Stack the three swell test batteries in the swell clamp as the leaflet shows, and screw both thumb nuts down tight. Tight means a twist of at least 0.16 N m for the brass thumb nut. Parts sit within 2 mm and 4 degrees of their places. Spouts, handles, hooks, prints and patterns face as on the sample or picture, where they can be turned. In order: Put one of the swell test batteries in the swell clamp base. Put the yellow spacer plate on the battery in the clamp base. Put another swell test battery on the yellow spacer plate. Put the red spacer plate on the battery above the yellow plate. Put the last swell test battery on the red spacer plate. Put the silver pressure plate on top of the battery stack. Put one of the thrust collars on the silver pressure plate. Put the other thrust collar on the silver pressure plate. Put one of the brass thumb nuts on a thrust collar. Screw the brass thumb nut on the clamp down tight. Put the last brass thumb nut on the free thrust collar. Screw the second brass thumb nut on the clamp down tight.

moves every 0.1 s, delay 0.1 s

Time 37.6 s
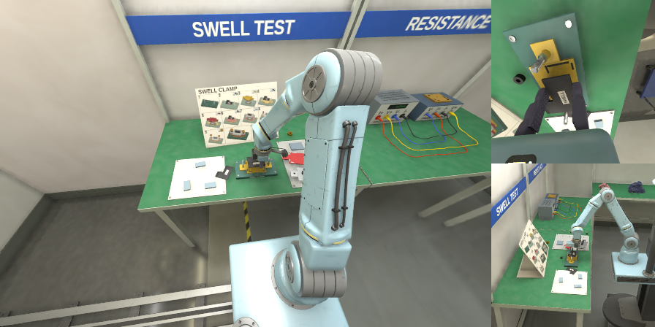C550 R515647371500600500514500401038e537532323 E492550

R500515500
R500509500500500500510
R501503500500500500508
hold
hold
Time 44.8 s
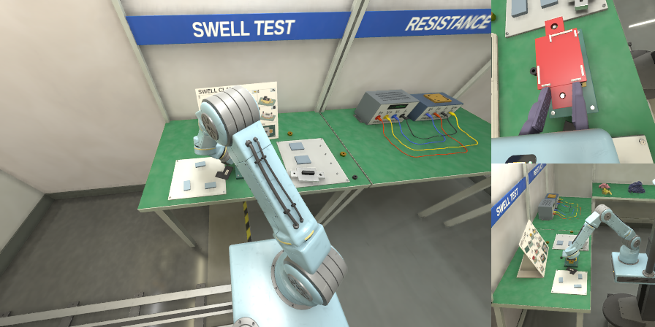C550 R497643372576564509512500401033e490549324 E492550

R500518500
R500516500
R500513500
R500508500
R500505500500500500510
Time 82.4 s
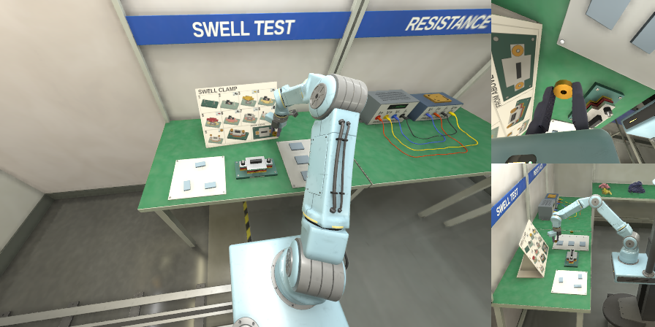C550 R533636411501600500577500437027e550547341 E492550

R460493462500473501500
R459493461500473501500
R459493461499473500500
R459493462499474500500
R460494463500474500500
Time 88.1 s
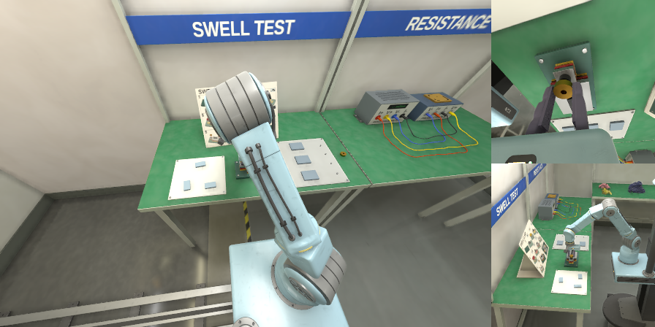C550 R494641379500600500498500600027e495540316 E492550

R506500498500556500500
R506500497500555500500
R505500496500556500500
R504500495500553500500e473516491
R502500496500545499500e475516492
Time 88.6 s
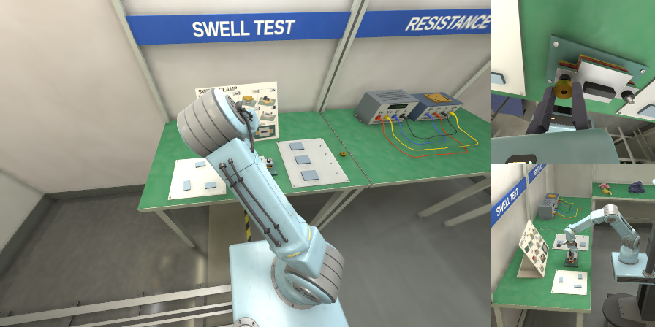C550 R497642378500600500586500552027e484545312 E492550

R501500497500533499513
R500500498500518500500
R500501499500507500500
hold
hold
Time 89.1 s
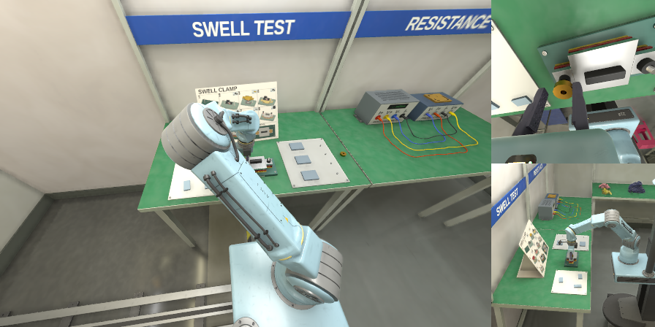C550 R498642377500600500599500512040e476550310 E492550

hold
R499500500
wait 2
R502500502500487500500
R503500505500472500500
R502500507500459500500
R497500508500449500500
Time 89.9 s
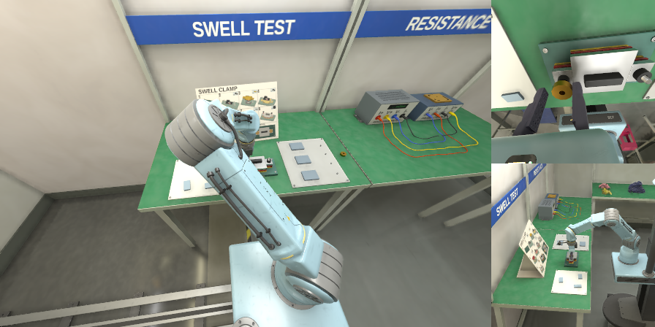C550 R498642378501600500592499538040e481547312 E492550

R494500507500445500500
R493500506500445500500
R492499504500445500500
R491499502500445500500
R490500500499445500500
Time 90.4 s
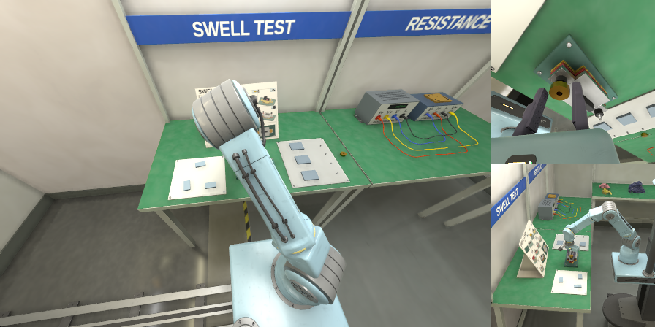C550 R495642381501600501525499597040e491542315 E492550

R491500498499445500500
R492500496500446501500
R493500495500445501500
R494500494500445500500
R495500492500444500500
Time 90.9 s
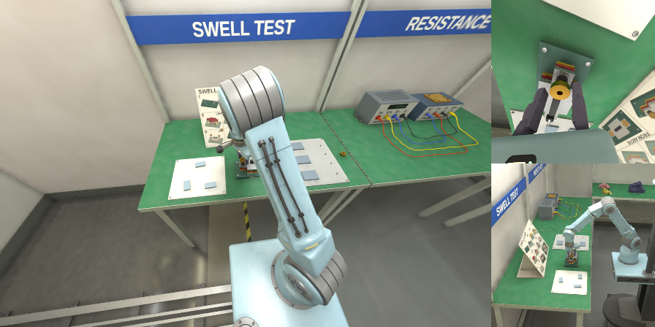C550 R490642379499600500422499563040e503537319 E492550

R497500490500445500500
R499500490500444500500
R501500491500445500500
R502500492500446500500
R504500492500445500500
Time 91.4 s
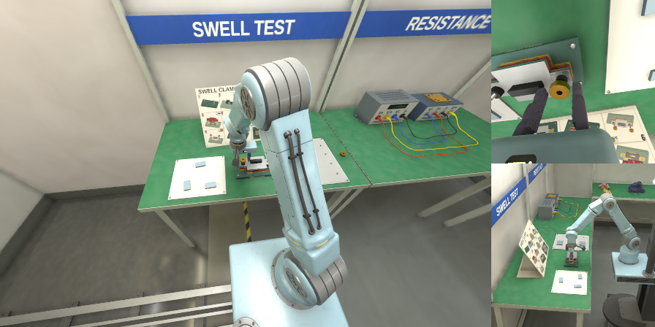C550 R490642375499600500403500475040e511535320 E492550

R506500493500444500500
R508500494500445500500
R508500496500444500500
R509500498500444500500e517498504
R510500499500445500500e517499505
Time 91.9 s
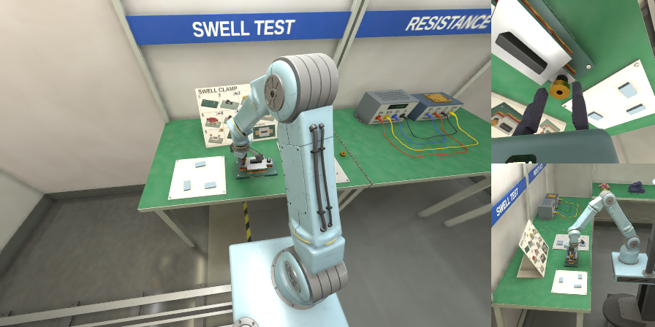C550 R493642372500600500473500404040e522533322 E492550

R509500501500445501500e519501506
R509500503499444501500
R508500505500444500500
R507500507500445500500
R504500508500446500500
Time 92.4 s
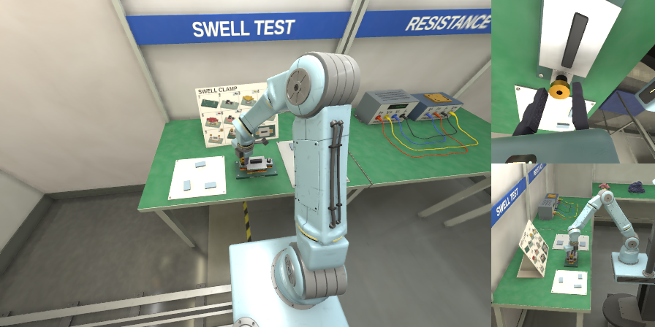C550 R498642373500600500577500436040e534534326 E492550

R503501509500447500500
R500500507500456501500
R497500505499467501479
R496500503500482500500
R497501501500494500500
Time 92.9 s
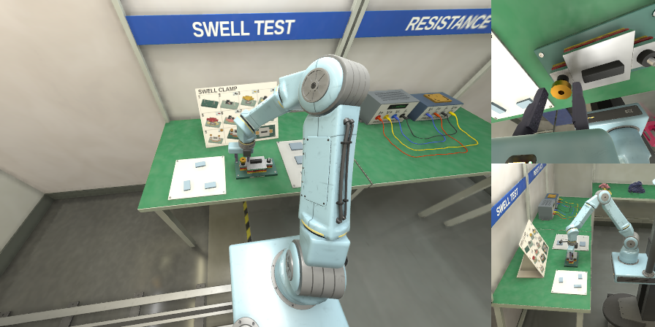C550 R498642376500600500600500508038e540537331 E492550

hold
hold
R500500498500513500500
R500500496500527500500
R499500495500541500490
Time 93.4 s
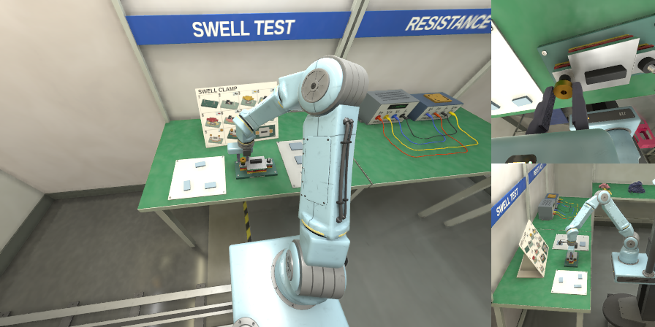C550 R498642376500600500600500500027e538537330 E492550

R498500494500550500500
R496500494500555499500
R495500494500556499500
R494500496500556500500
R493500497500556500500
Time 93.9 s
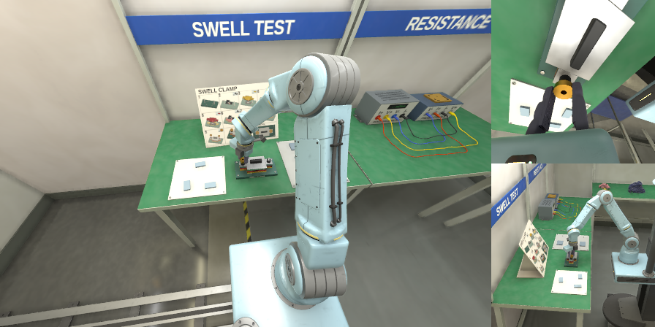C550 R497642374500600500566500425027e531534326 E492550

R493500498500555500500
R492500500500555500500
R492500501500556500500
R493500502500555500500
R493500504500556500500
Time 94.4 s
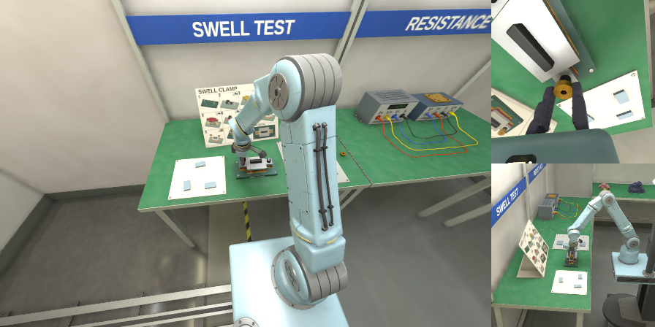C550 R493642373500600500469500405027e521533322 E492550

R494500505500556500500e478503495
R495500506500555500500e478504495
R497500507500554500500e480504497
R498500507500555500500
R499500507500556500500
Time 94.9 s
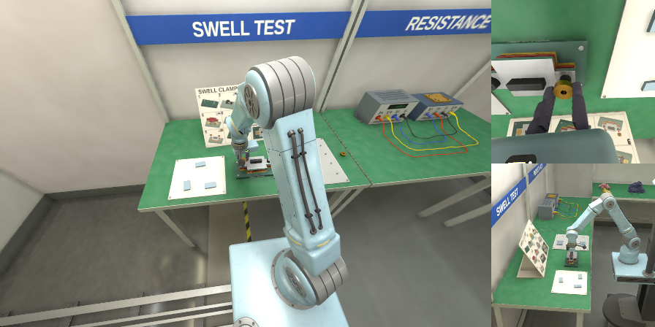C550 R491642375500600500402500479027e511535320 E492550

R501500507500557500500
R502500507500555500500
R504500506500555500500
R505500505500554500500
R506500504500555500500
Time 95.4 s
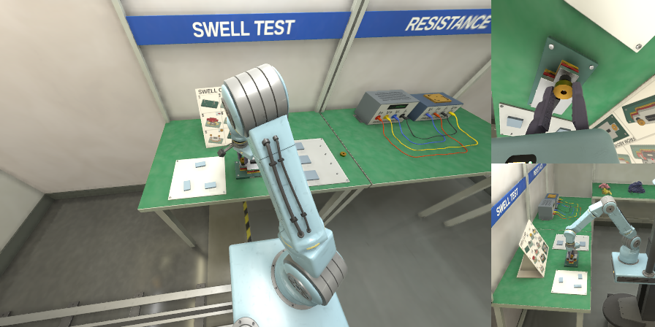C550 R492642379500600500441500581027e499538317 E492550

R506500503500555500500
R506500501500556500500
R506500500500556500500
R506500498500555500500
R506500497500554500500
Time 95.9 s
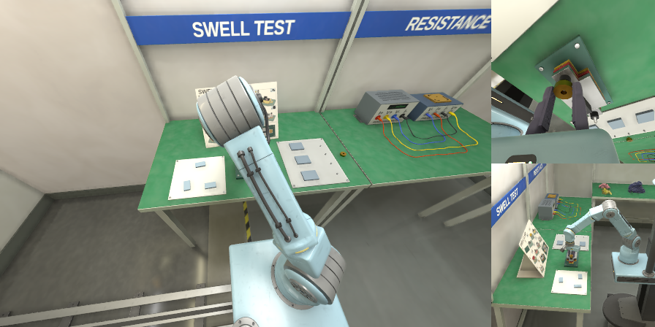C550 R495642379500600500530500595027e491542315 E492550

R505500496500556500500
R504500495500554499500e473516491
R502500496500545499500e476516492
R501500497500533500513e483512494
R500500498500518500500
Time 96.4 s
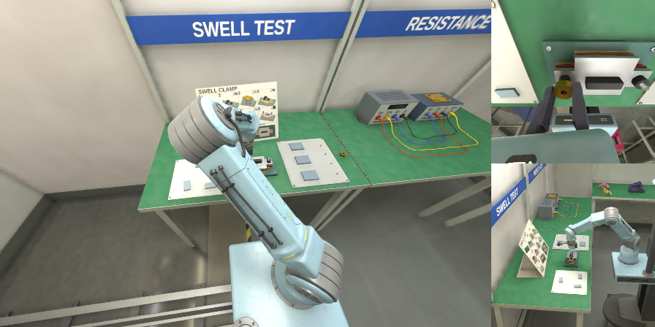C550 R498642377500600500597500523027e477550310 E492550

R500500499500507500500
hold
R499501499
hold
hold
R501501502500486500500
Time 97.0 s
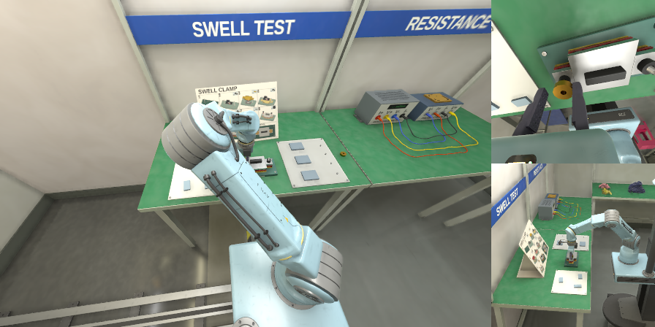C550 R498642377500600500599500512040e476550310 E492550

R503501505500471500500
R502500507500459500500
R498500507500449500500
R494500506500446500500
R493500506500446500500
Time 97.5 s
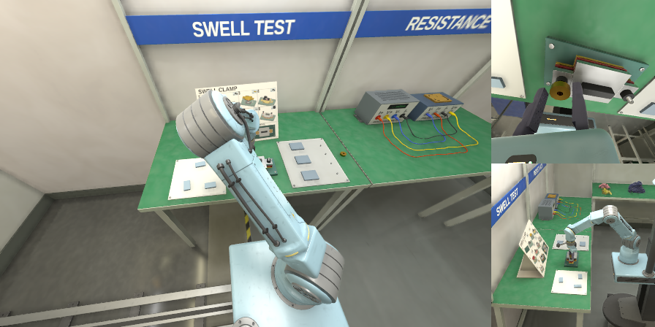C550 R497642380500600500569500572040e487544314 E492550

R491499504500445500500
R491499502500445500500
R491500500500445500500
R491500498500446500500
R491500496500445500500
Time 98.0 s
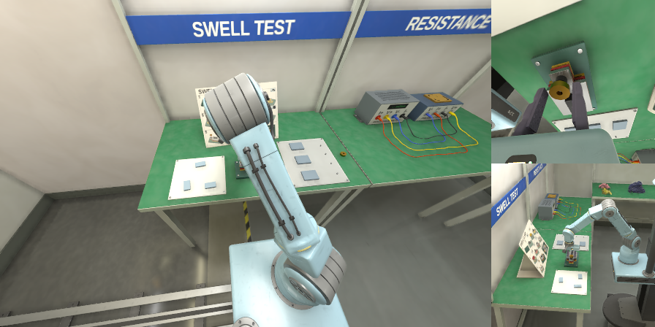C550 R493642381500600501483499599040e495540317 E492550

R492500495500444500500
R494500494500445500500
R495500492500445500500
R497500491500445500500
R499500490500444500500
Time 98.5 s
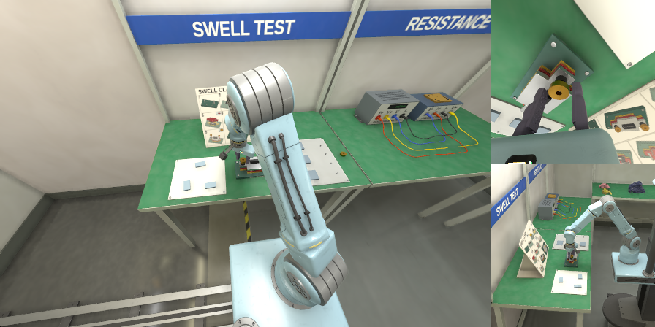C550 R489642377499600500403499526040e507536319 E492550

R501500490500445500500
R503500491500446500500
R505500492500444500500
R506500493500445500500
R507500494500445500500
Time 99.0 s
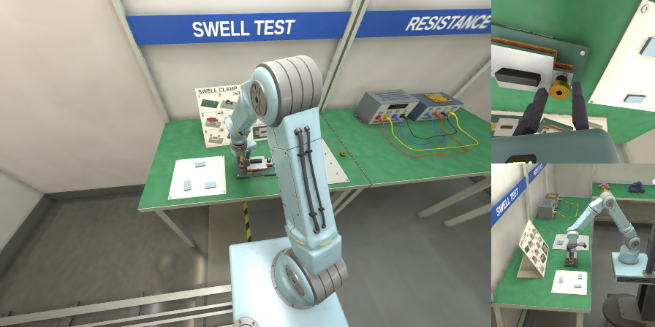C550 R491642373499600500429500430040e517534321 E492550

R508500496500445500500
R509500498500445500500
R510500500500444500500
R510500502500444500500e517501506
R508500503500446500500
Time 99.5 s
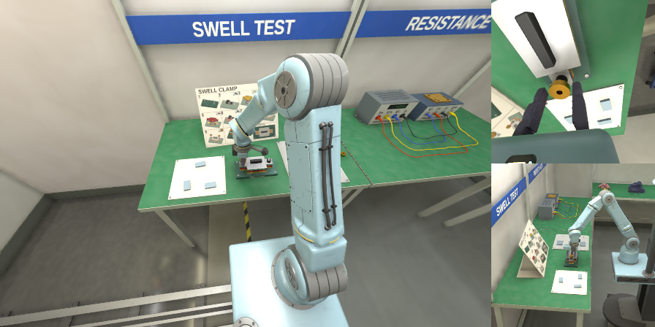C550 R495642372500600500525500403040e528533324 E492550

R507500505500446501500
R507500507500444501500
R505500508500445500500
R503500508500447500500
R500500507500455500500
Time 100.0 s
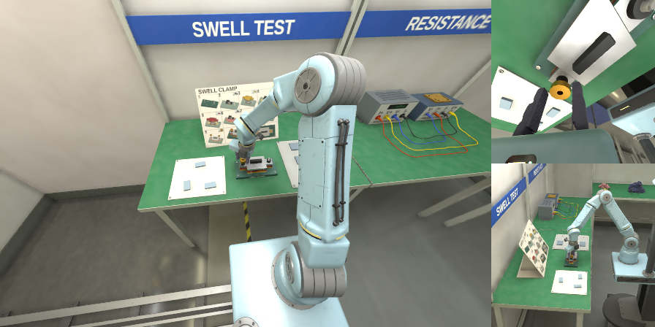C550 R499642375500600500596500472040e538536329 E492550

R497501505500467500479
R496500503500481500500
R498500501
hold
hold
